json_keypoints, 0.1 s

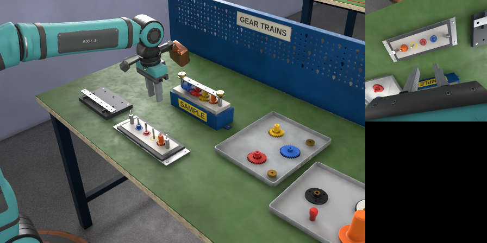R 540 -267 154, 4 -2 -100, 45 89 0, 35. Camera -459 -861 834, 74 37 -56, 42 -91 -5
{"arm": {"points": [535.3, -264.7, 274.1, 527.9, -291.5, 154.2, 552.8, -242.5, 154.3]}}

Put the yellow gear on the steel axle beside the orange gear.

{"arm": {"points": [556.9, -335.1, 278.3, 554.3, -366.0, 159.2, 582.4, -318.8, 159.0]}}
